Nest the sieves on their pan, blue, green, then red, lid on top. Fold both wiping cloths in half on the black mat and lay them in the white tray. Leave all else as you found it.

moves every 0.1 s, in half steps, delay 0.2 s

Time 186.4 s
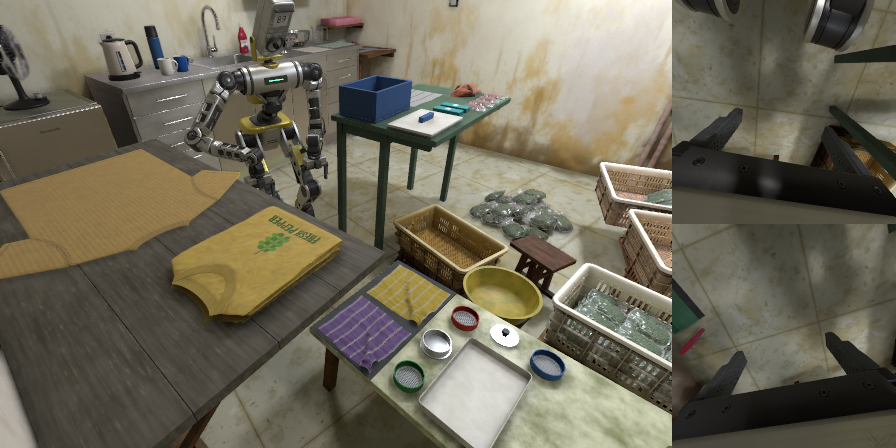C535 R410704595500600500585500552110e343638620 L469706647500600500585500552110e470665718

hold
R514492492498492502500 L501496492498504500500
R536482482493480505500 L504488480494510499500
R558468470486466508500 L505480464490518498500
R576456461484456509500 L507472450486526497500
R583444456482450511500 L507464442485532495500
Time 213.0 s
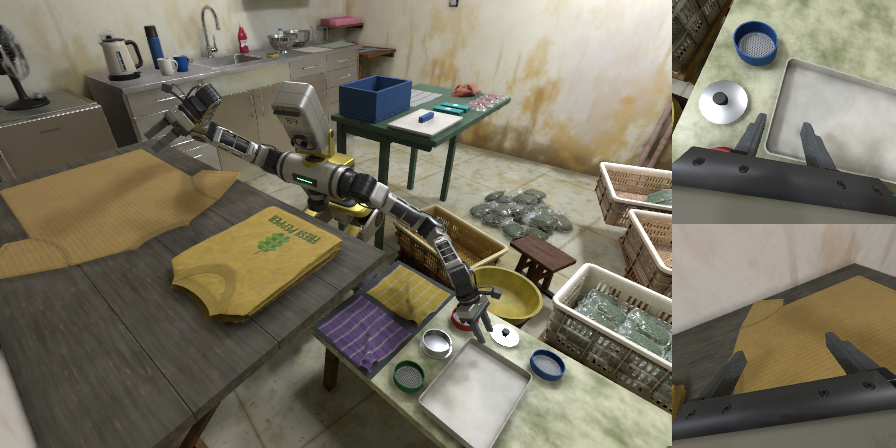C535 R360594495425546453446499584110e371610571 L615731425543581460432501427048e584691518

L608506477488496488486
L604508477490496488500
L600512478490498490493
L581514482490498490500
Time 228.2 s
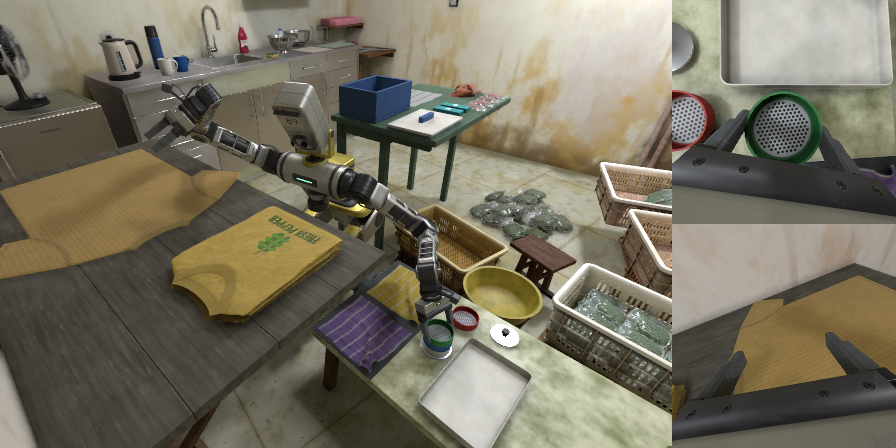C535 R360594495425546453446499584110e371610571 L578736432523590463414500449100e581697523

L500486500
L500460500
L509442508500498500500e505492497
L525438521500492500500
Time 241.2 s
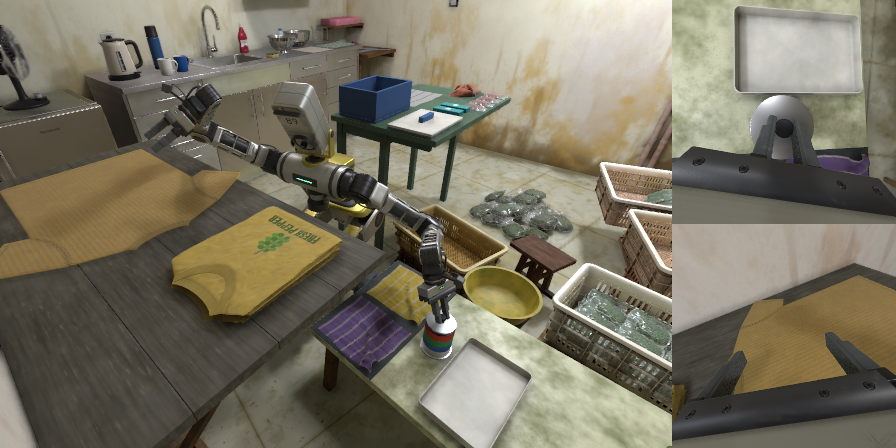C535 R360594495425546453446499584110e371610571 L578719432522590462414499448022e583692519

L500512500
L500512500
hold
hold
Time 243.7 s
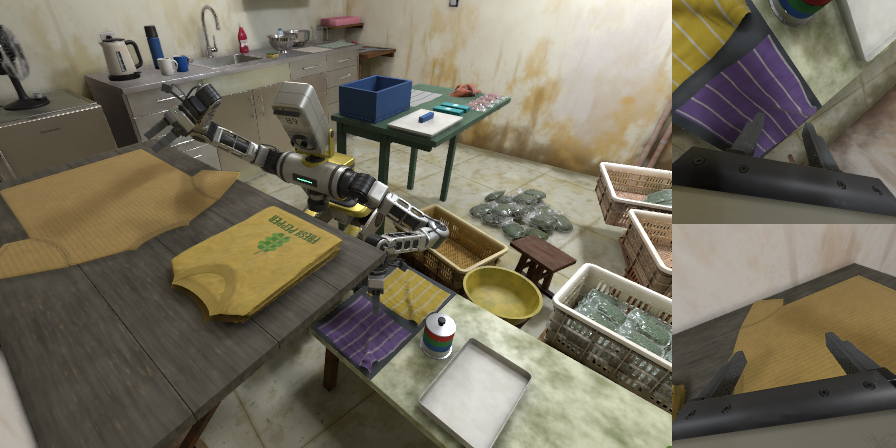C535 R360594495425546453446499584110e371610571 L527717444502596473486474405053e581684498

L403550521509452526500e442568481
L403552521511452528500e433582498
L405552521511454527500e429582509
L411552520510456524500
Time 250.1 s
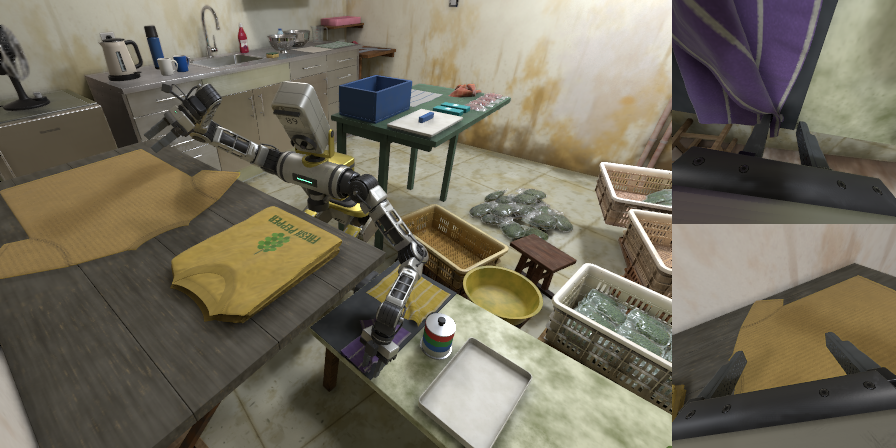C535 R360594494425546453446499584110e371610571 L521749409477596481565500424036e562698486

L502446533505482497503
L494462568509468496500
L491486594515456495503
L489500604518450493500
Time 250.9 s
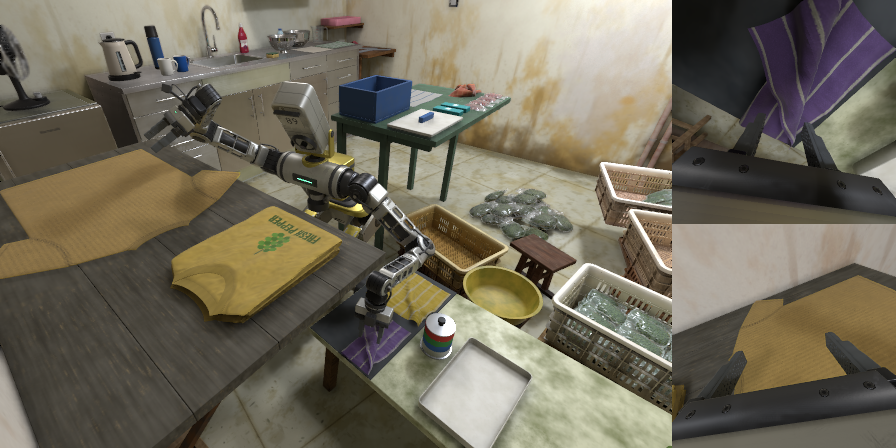C535 R360594495425546453446499584110e371610571 L521738434491599487593503462050e570697495

L489508602518452493500e529476518
L492516578513464494500e518484513
L493522550509476498500e511492508
L496520524506486499500e508492499
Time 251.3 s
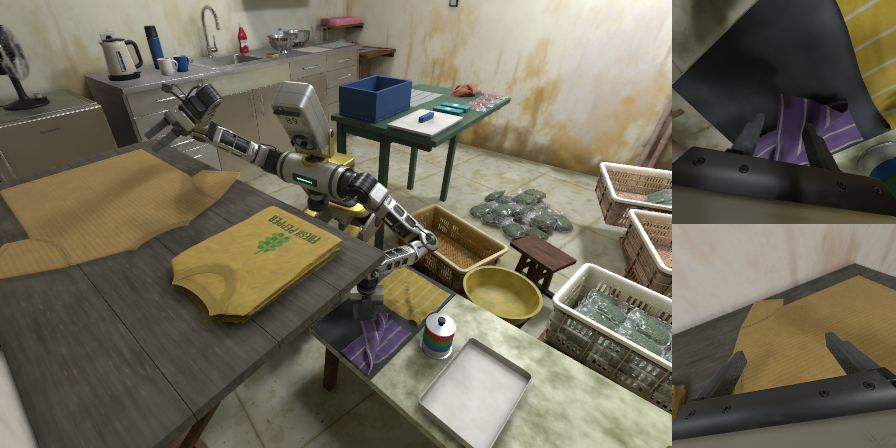C535 R360594495425546453446499584110e371610571 L519739456499600497600501498053e575697502

L499514506e507490495
L500506500e503492496
hold
hold
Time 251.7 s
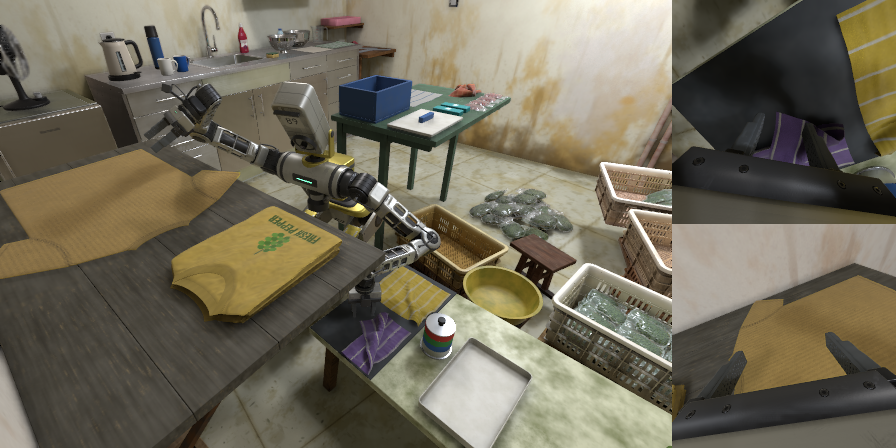C535 R360594495425546453446499584110e371610571 L518743460500600500600500507053e576695502

hold
L502514488500500500490
L504526476500500500482
L502530476
L502528480
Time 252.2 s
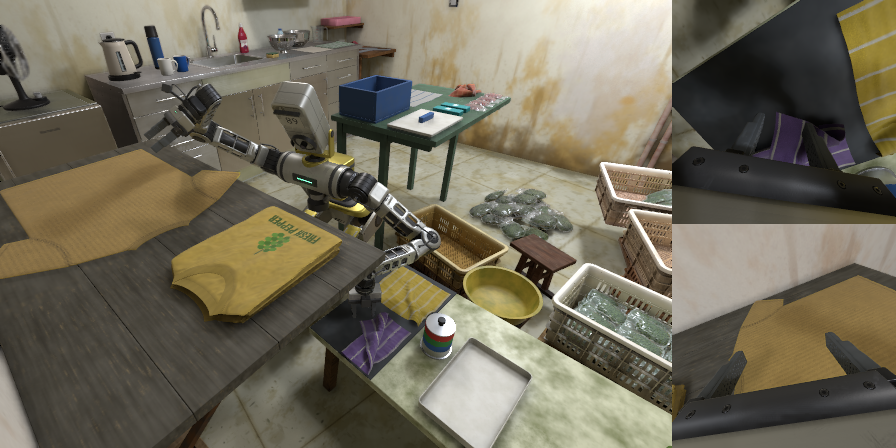C535 R360594495425546453446499584110e371610571 L518744460500600500600500507043e576695502

L502526488
L501522496
hold
L500504500500500500492
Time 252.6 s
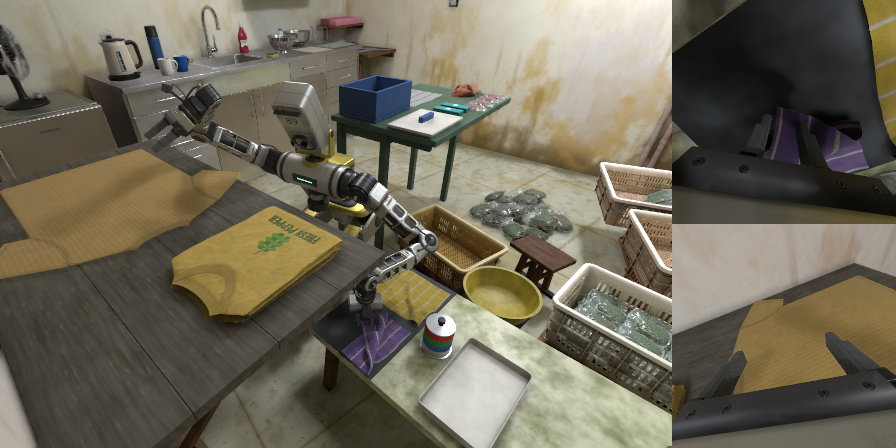C535 R360594495425546453446499584110e371610571 L519750455500600500600500507035e575696501

L504504501
L506504501500500502492
L510504502
L512504502500500500492
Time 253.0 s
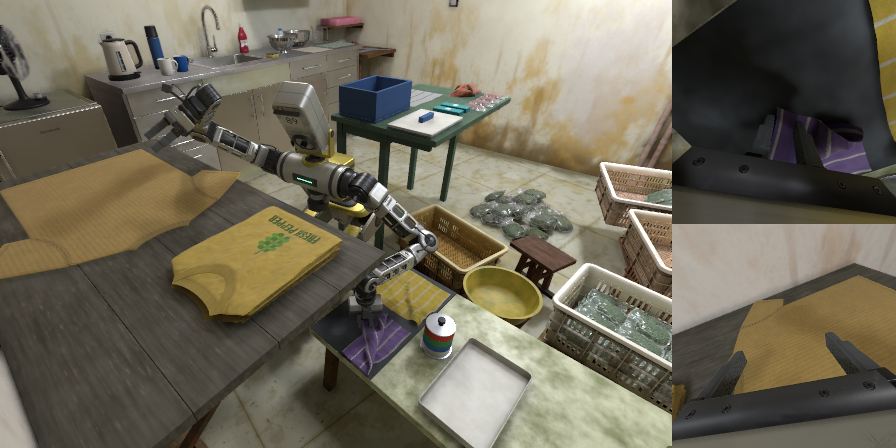C535 R360594495425546453446499584110e371610571 L519751455500600500600499507028e575696501

L512504500
L510504502500500500494
L512504502500500498494
L510504502
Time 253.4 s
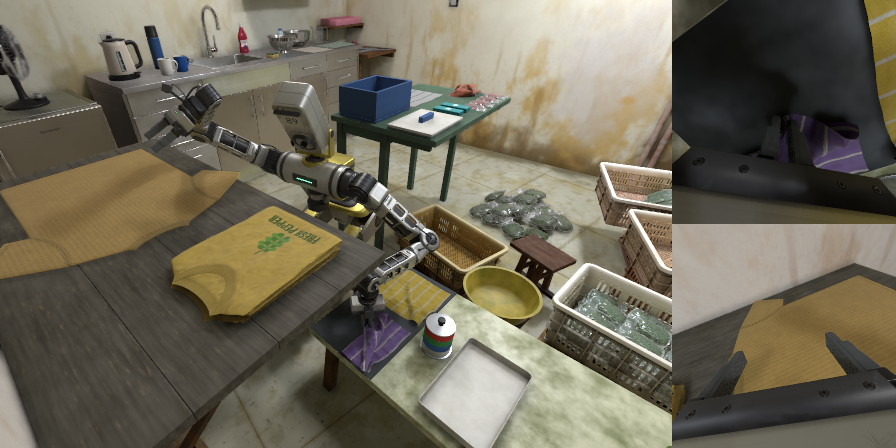C535 R360594495425546453446499584110e371610571 L520751455500600500600500507012e576696502

L508504501
hold
hold
L508486501498504498500
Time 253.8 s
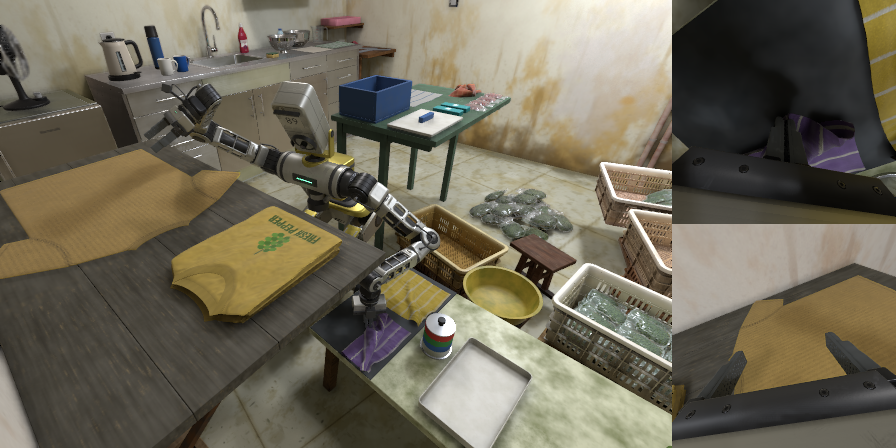C535 R360594495425546453446499584110e371610571 L522751455500600500600500507003e577695503

L514468499498510498500
L519454495497518495500
L523454494495524493500
L528460493493530493500
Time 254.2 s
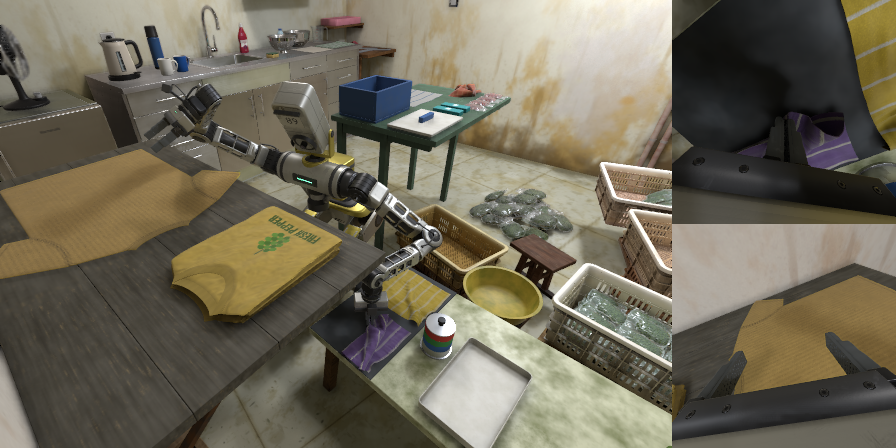C535 R360594494425546453446499584110e371610571 L524748455501600499600499503003e578693503

L530470493494532491500
L532478492494532491500
L532482492496532491500
L532488492496534489500
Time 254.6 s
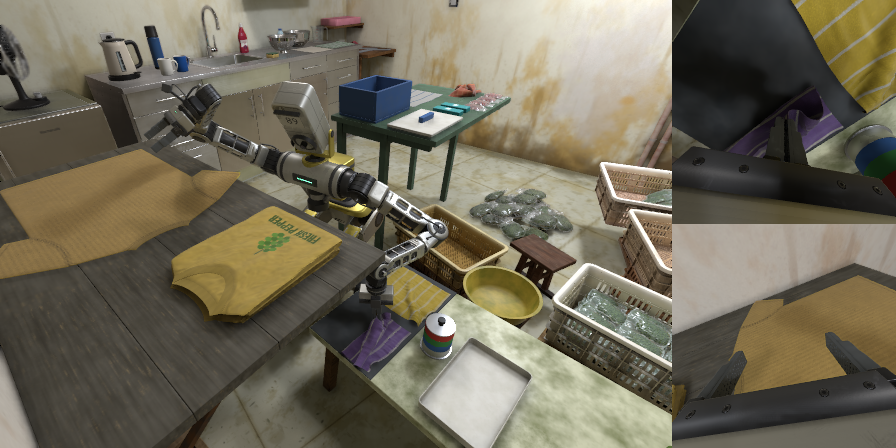C535 R360594495425546453446499584110e371610571 L529740454506600494598493482003e582686503

L530492491496534489500
L532496492496532489500
L532502492496532487500
L532508494496532487500
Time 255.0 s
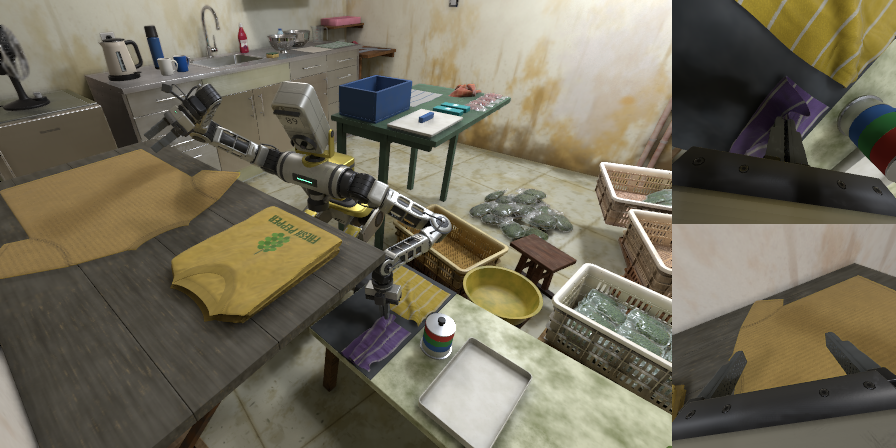C535 R360594495425546453446499584110e371610571 L537736452511599488588484456003e585682505

L532512492496532487500
L532518492496530487500
L532524492496528487500e505502519
L532532492498520491500e500516524
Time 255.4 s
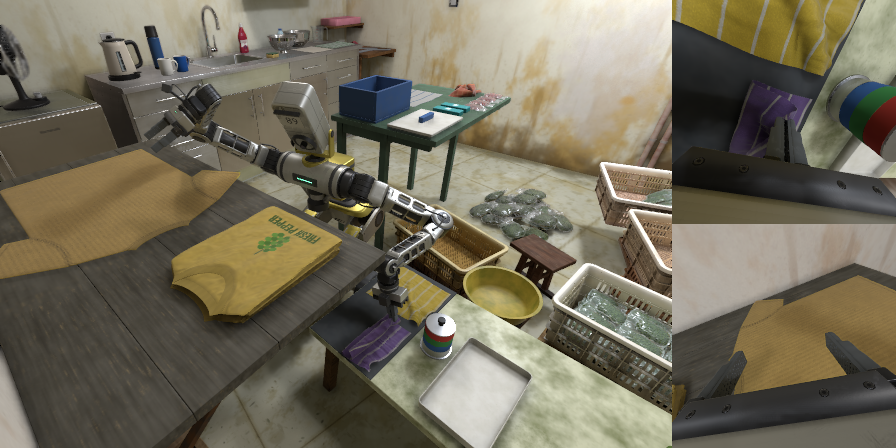C535 R360594495425546453446499584110e371610571 L543738450516597482576476439003e587680509

L528538493499512496500e498516520
L521538494
L517534497
L511520498
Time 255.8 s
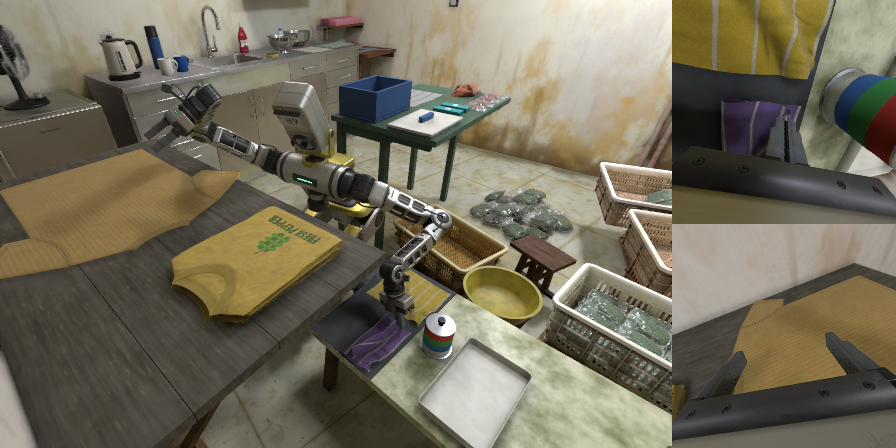C535 R360594495425546453446499584110e371610571 L551746448519596478563470428003e588681513

hold
hold
hold
L500502502500500500513
hold
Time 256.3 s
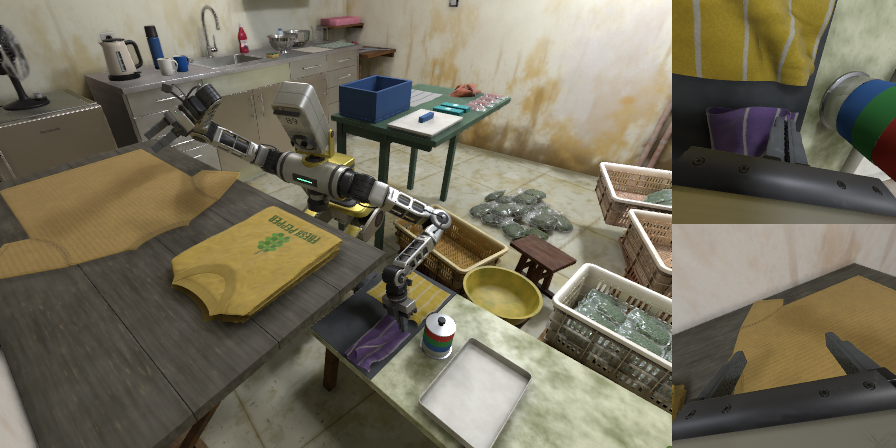C535 R360594495425546453446499584110e371610571 L552749448520595477563470428003e588682514

hold
hold
L501498496496500497512
L508494489486500487500
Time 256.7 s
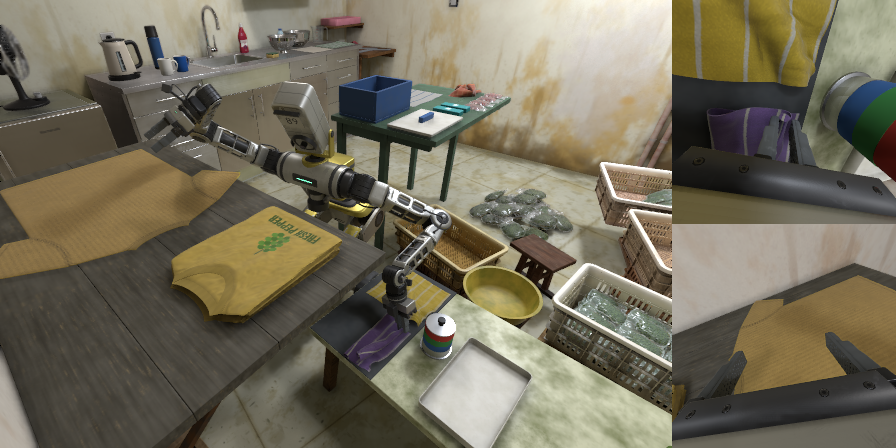C535 R360594495425546453446499584110e371610571 L552749448520595477563470428016e588682514

L518492481474500477506
L525488472461500466500
L522476469459500466507
L504452476475500481500
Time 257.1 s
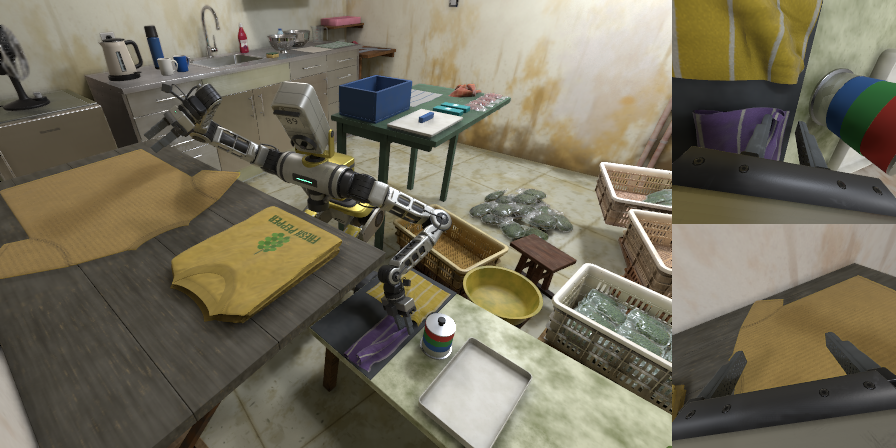C535 R360594495425546453446499584110e371610571 L555748445531588465558453434034e588682514

L478442478493500503504
L436460470511502527500
L403486462521506542504e481500439
L390498459523506549500
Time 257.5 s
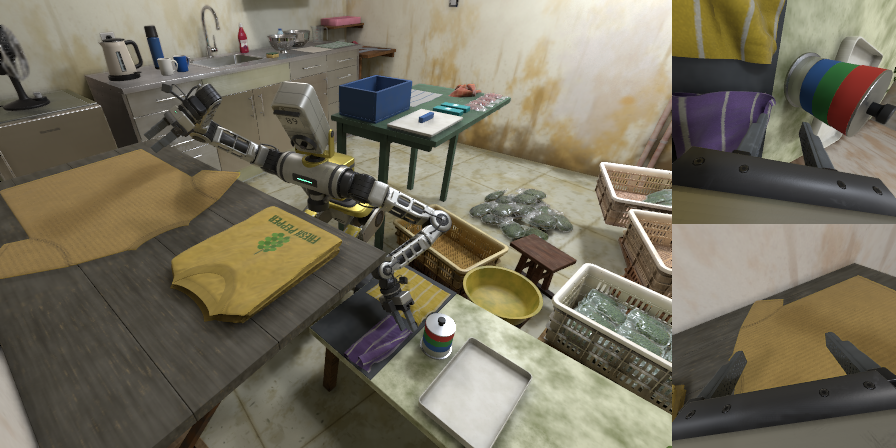C535 R360594495425546453446499584110e371610571 L553738439537580453554440441045e587682512

L388500459523506551504
L388500459523506551500
L395504462524504547500
L420514471517504538500
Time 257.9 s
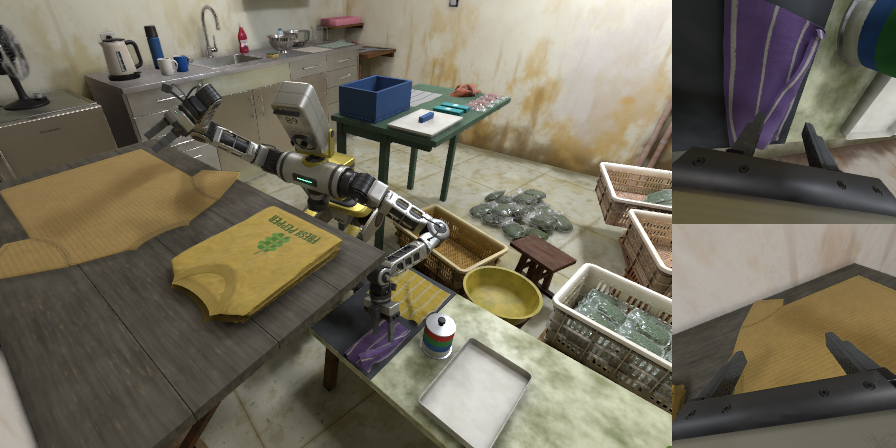C535 R360594495425546453446499584110e371610571 L530738431504594467567473431053e582683499

L446520482511502527500
L475520493507502516500
L492514499503502507503
L498506500500500502500
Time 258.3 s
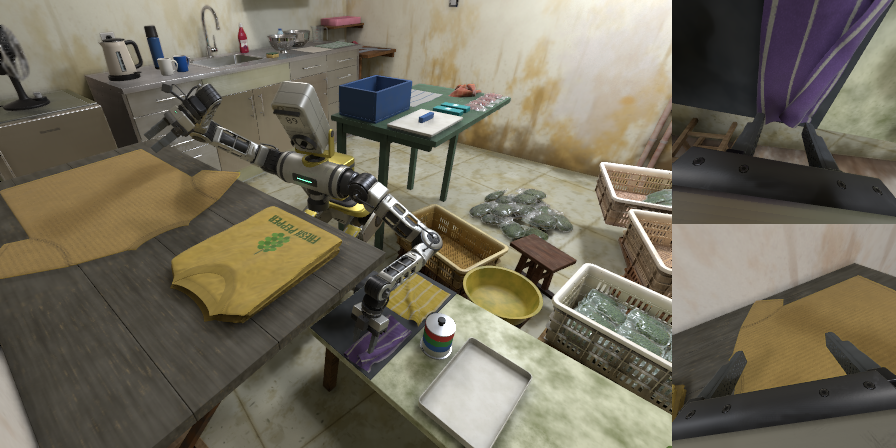C535 R360594495425546453446499584110e371610571 L515740425481596479569497428053e574688490

L500502500
hold
hold
hold
hold
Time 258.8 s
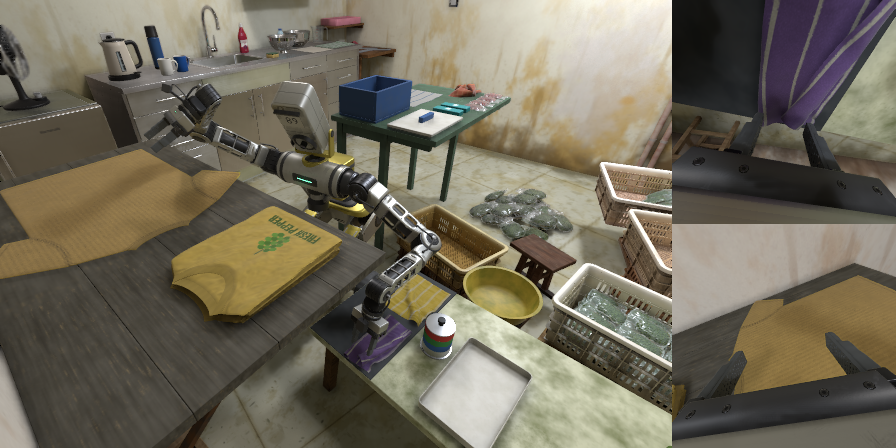C535 R360594495425546453446499584110e371610571 L514742425478595480569500428056e574689491

L498510510500500500470
L496520520500500500460
L496526522500500500469
L497526518
L501526506
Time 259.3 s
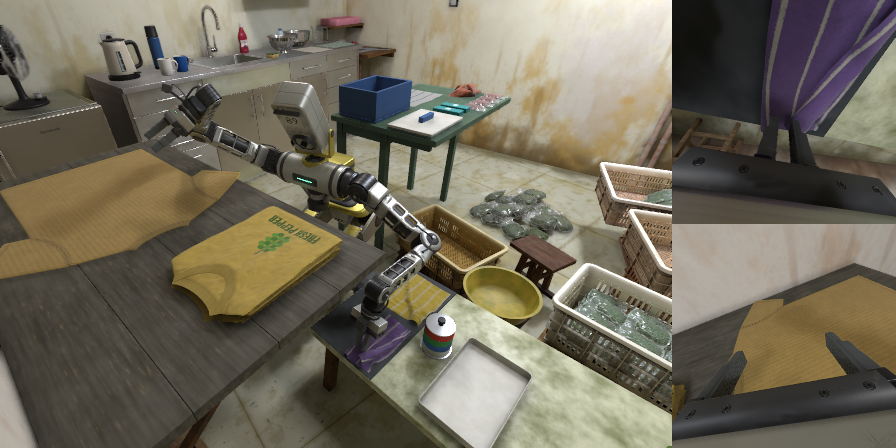C535 R360594495425546453446499584110e371610571 L514744427478596480569500428016e574690492

L507522493
L518512479
L526504470
L529500465
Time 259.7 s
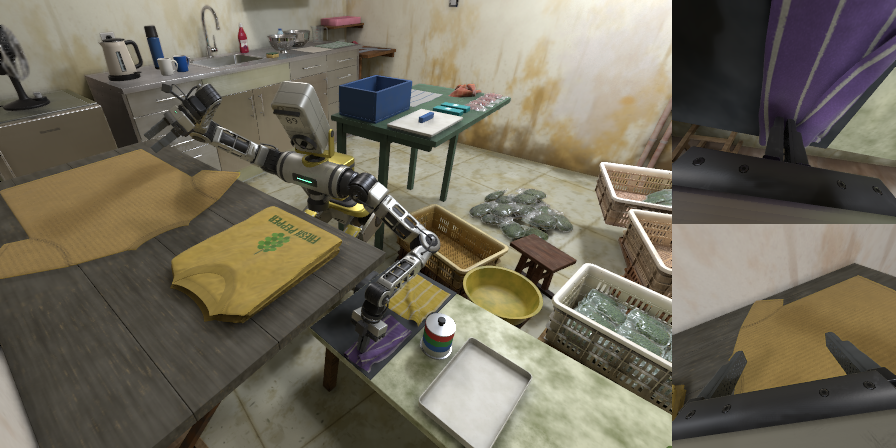C535 R360594495425546453446499584110e371610571 L514749429478595480569500428004e574692494

L529500465
L529498465
L526496468
L521482475
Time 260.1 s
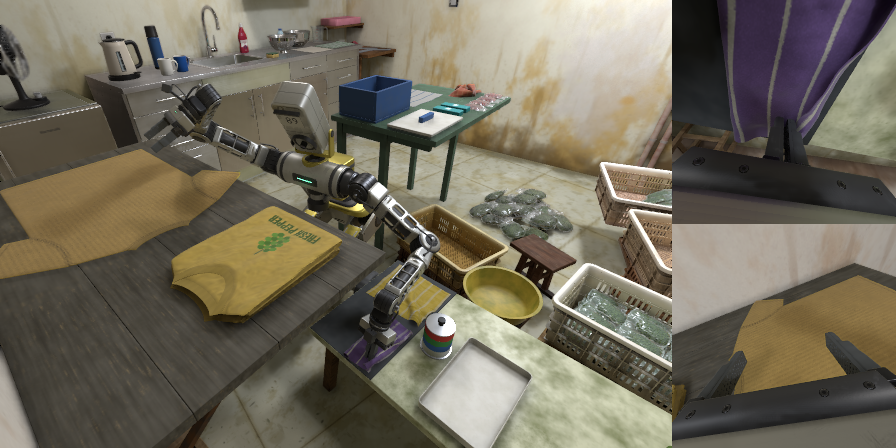C535 R360594495425546453446499584110e371610571 L521750421478595480569500427004e573691492

L513466484
L506454491
L500456498
L500472500
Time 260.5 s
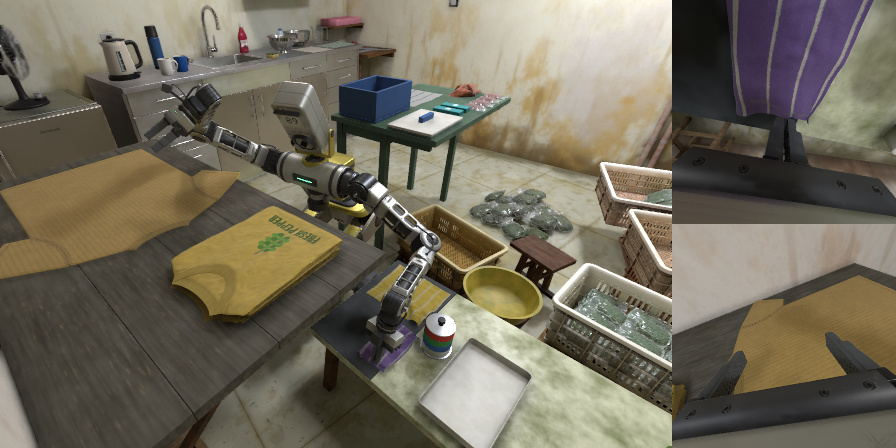C535 R360594495425546453446499584110e371610571 L525745416478595480569500427004e573689489

hold
hold
hold
L502500525503500496505
L502500553508500491511
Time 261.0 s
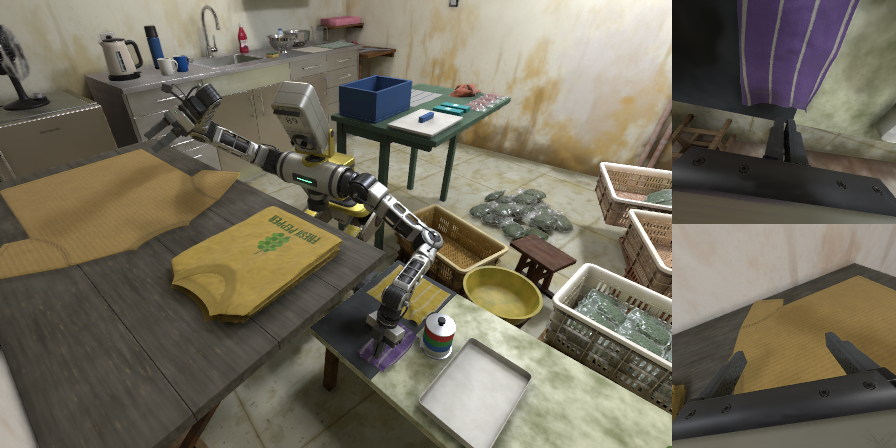C535 R360594495425546453446499584110e371610571 L525740416479596480569500428004e574686489

L504498580512500488500
L506498599515502486507
L506500609515502484500e526494537
L506500609515500483508
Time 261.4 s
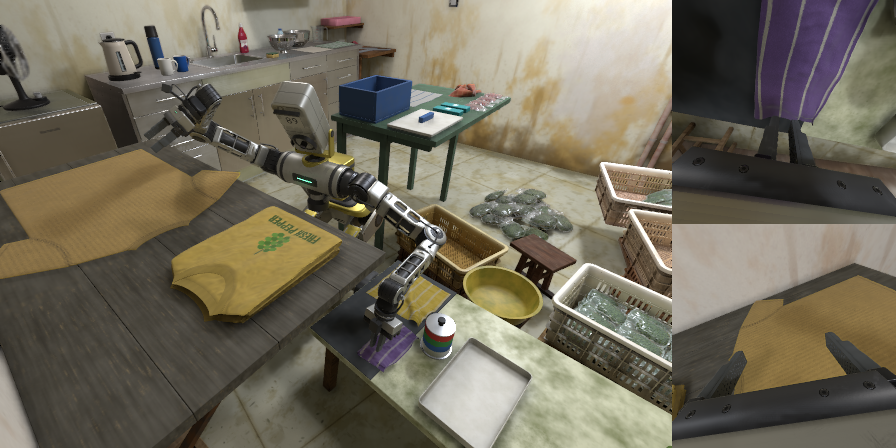C535 R360594495425546453446499584110e371610571 L525740423483597483569500428015e578683492

L506498609517500483500
L506498609517500483507
L506498609517500483500
L506498611517500483507
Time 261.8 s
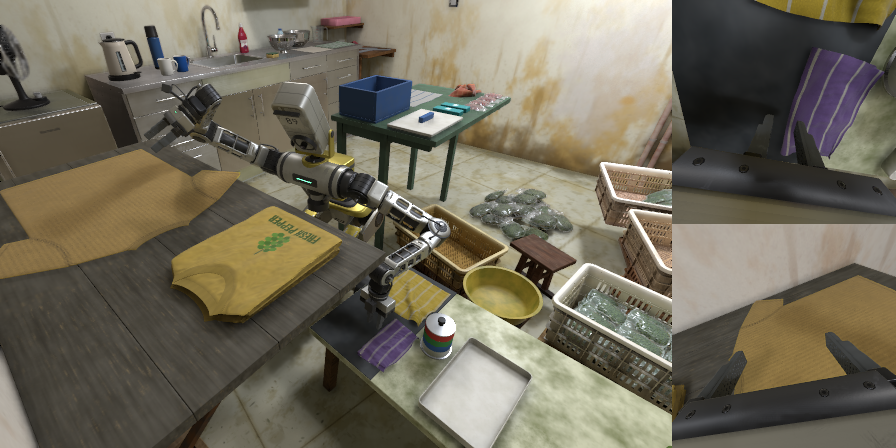C535 R360594495425546453446499584110e371610571 L526739447494600494568500427030e583682500

L506498609515502483500
L506500609515502483507
L506502609517500483500
L507504603517500485504e505488505
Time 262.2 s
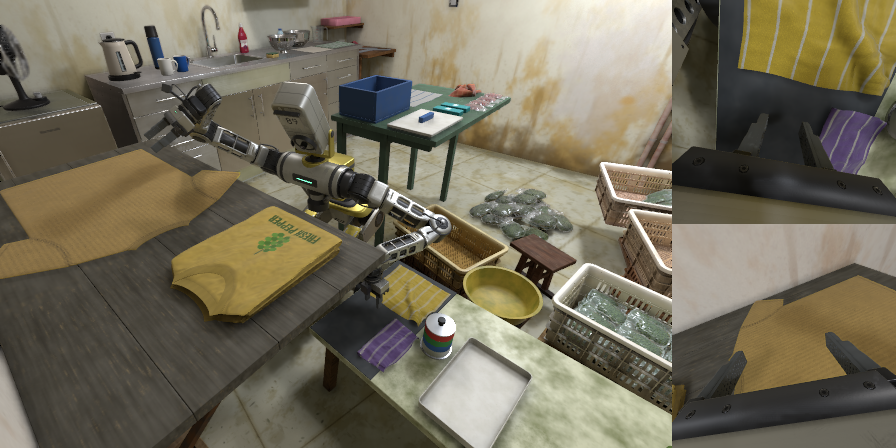C535 R360594495425546453446499584110e371610571 L528738473509599507568499427044e585682506

L506512578514500488500e503484492
L503518549510500492500
L502518523505500495500
L501512506
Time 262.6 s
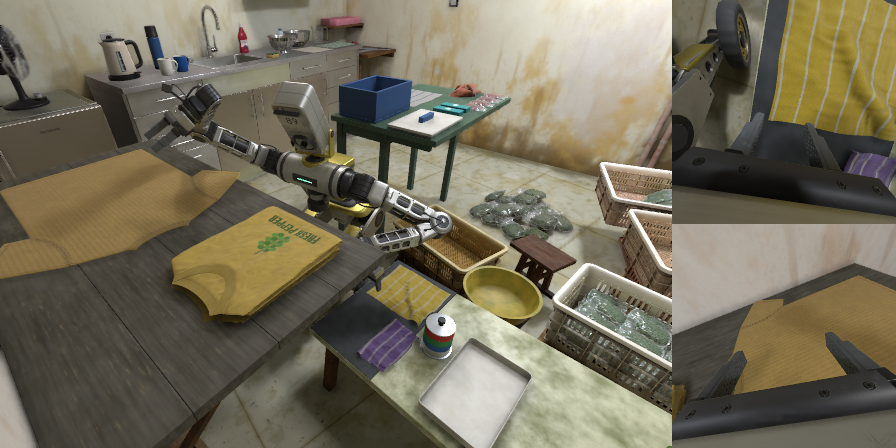C535 R360594495425546453446499584110e371610571 L529740494520596518568500426055e587680507

hold
L498502500
hold
hold
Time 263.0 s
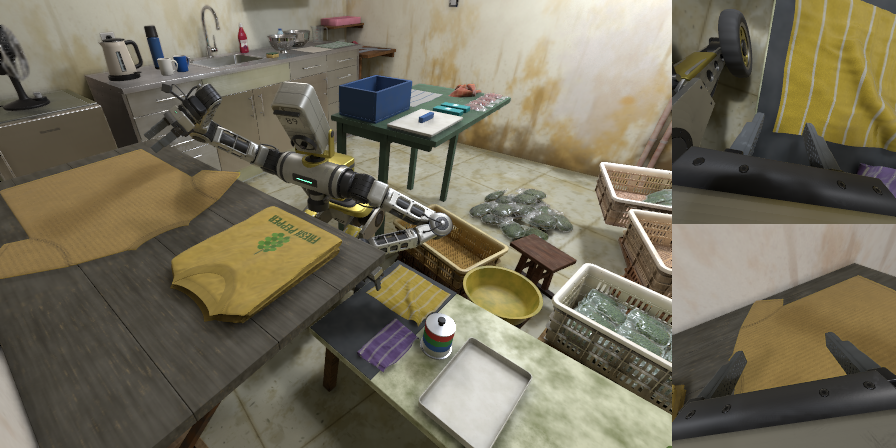C535 R360594495425546453446499584110e371610571 L530742497522596519568499426055e586681507

L502516500500500500487
L502530498500500500480
L500532498
L500528500
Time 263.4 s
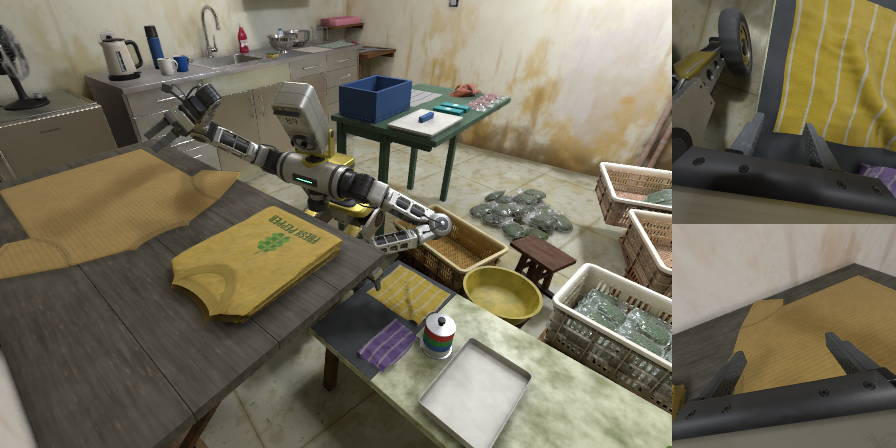C535 R360594495425546453446499584110e371610571 L530744497522596520568500426046e586681507

L500522500
L500518500
L500510500
L500504500500500500492
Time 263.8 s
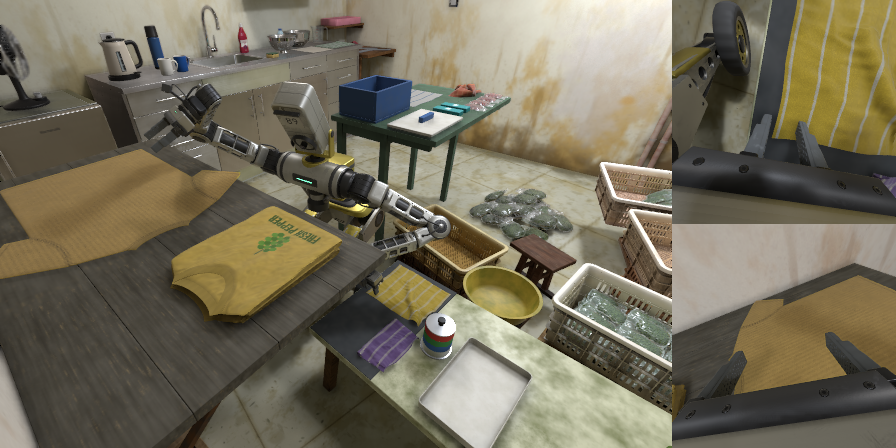C535 R360594495425546453446499584110e371610571 L530750497522596520568500426035e585683507

L503504496
L505504497502500500493
L505504493
L507504493502500500492
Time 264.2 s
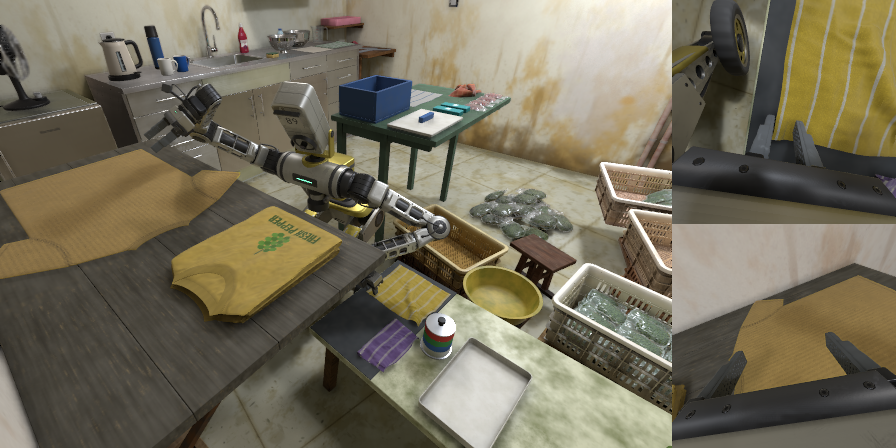C535 R360594495425546453446499584110e371610571 L530751497522596519568499426027e585683507

L508504491
L507504493500500500494
L510504492498500500494
L509504494
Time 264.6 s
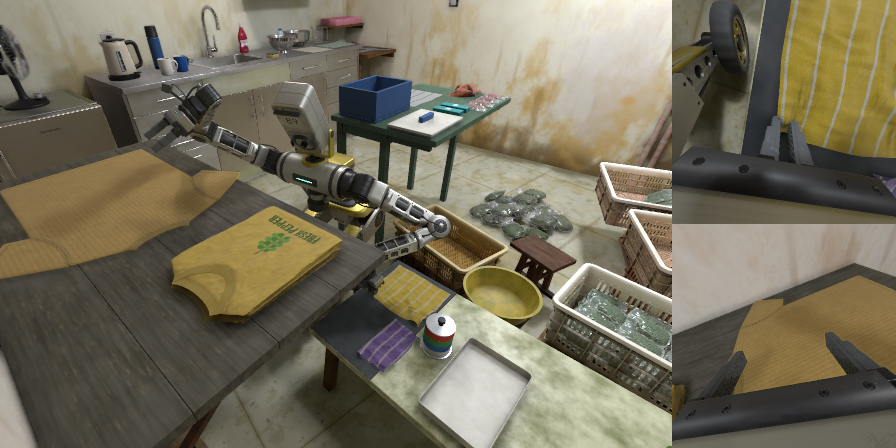C535 R360594495425546453446499584110e371610571 L531751496522595521567500426011e586682507

hold
hold
hold
L508488491
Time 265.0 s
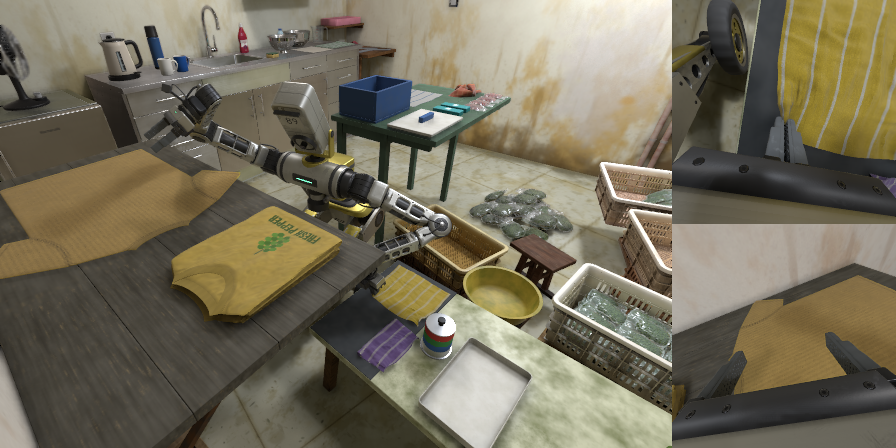C535 R360594495425546453446499584110e371610571 L532751495521596520567500426003e586681507

L515470486497500495500
L522454480495500495500
L530448469493500493500
L541454455492500490500
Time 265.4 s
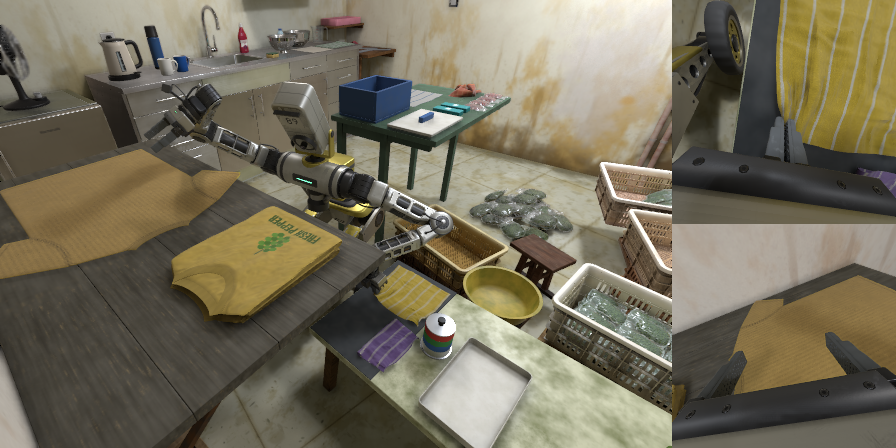C535 R360594494425546453446499584110e371610571 L534746493523595519567498426003e587679507

L549464444488500488500
L556476441486500487500
L558486438486500487500
L559502436486500487500
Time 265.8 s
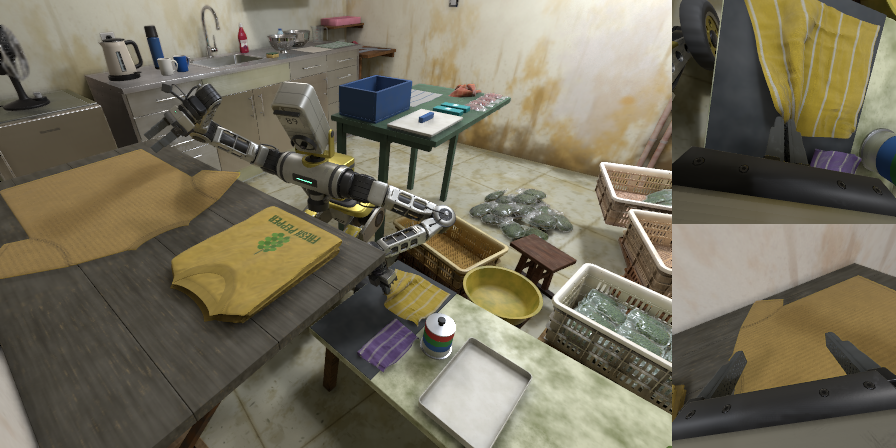C535 R360594495425546453446499584110e371610571 L543737482530595511567488427003e589675510

L556514439486500487500e499504504
L548522448490500490500e497514506
L541528457491500492500e496512501
L531534465
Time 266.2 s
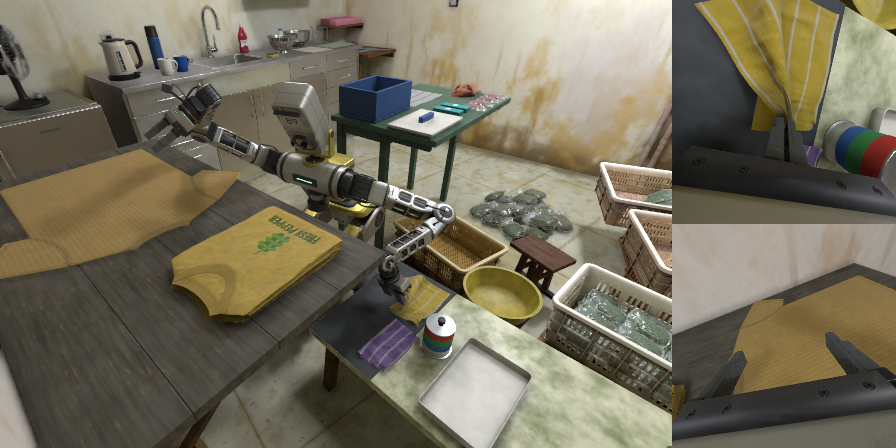C535 R360594495425546453446499584110e371610571 L556738469538592503566475429003e590675512

L523534474496500497500
L518534479
L515530483
L510518490
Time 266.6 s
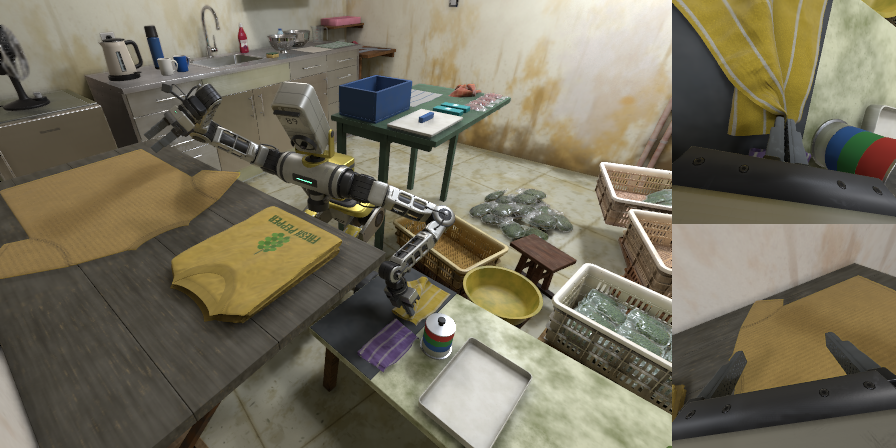C535 R360594495425546453446499584110e371610571 L561745462541591500565471430003e589677511

hold
hold
hold
L500500500500500500513
hold
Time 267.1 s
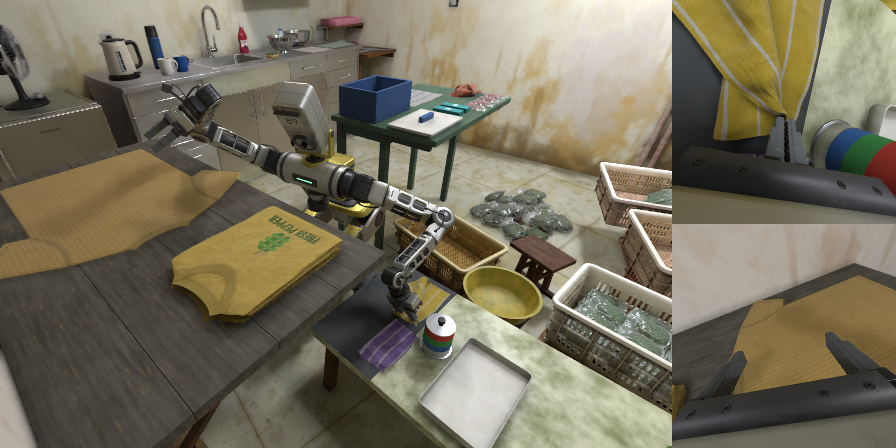C535 R360594495425546453446499584110e371610571 L564749460541591499565471430003e589677510

hold
hold
L505498493493500495515
L516492481483500485500
